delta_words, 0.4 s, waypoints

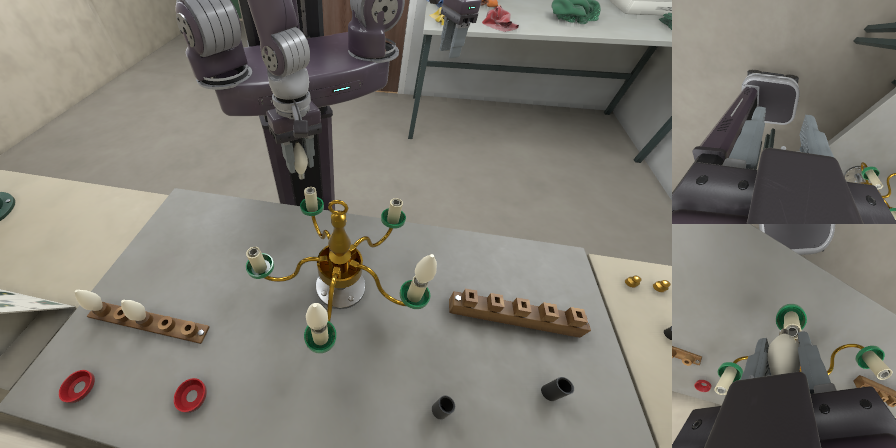R -90 426 543, -1 100 -3, 90 2 43, 33. L 304 341 913, 0 100 0, 26 0 -97, 42. Base. Camera 670, -2 76 65, 100 3 0

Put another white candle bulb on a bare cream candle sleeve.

R right 9 down 5 ccw 1 tipright 1 close 33 L right 0 B500500500
